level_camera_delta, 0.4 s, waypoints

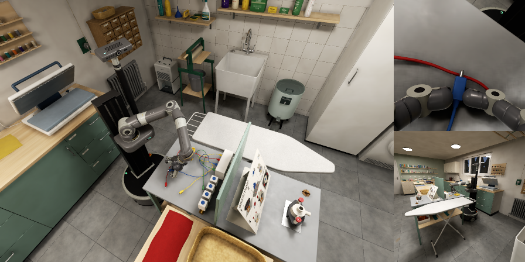R -247 1247 693, -51 86 4, -11 -11 99, 10, tips 0 -20 157, 30 105 172, 0 14 160, -30 118 162. Base. Camera 2134, -3 75 66, 100 4 0

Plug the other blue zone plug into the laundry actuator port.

R500488500500501499490t500503499i500503498m500494497r500491506 B500500500
